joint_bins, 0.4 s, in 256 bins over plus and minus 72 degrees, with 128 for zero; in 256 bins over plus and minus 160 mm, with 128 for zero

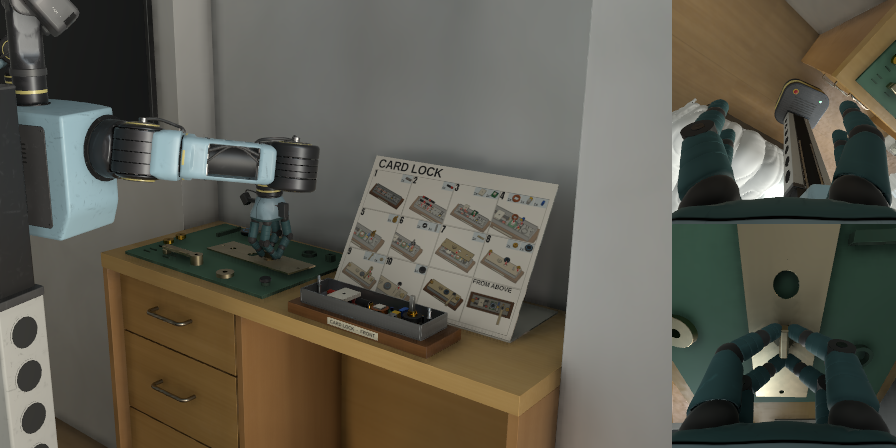R joints 78 58 -88 104 -98 83 -120, 466 -257 33, 0 0 -100, 97 -24 0, 3, tips 20 -9 130, 19 11 130, -19 6 129, -19 -4 128. L joints 132 86 -99 134 -64 111 -14, 299 301 256, 0 0 -100, 39 -92 0, 112, tips 19 66 131, 19 -66 131, -19 -66 131, -19 66 131. Torso joints 653. Base. Camera -1067 -1218 613, 85 44 -27, 46 -89 0

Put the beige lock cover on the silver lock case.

131 129 130 130 131 132 128 0 127 122 132 128 135 136 128 136 137 128 120 137 128 128 128 128 128 128 128 255 128 128 128 128 128 128 128 128 128 128 128 128 128 128 128 128
